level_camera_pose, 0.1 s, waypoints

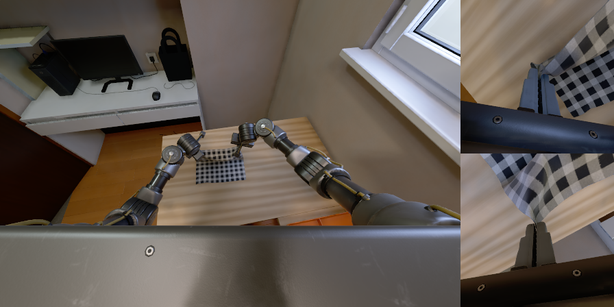R 51 700 493, -11 92 38, -98 -17 13, 2. L -186 715 445, -7 93 37, 69 31 -65, 2. Base. Head 0 58. Camera 844, 0 85 53, 100 0 0
R513675373489592538402483513002 L454679361493593537569531435002 B500500500 E500500

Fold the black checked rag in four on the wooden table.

R513678380486589544403478513004 L453680368493592539569532435004 E497500
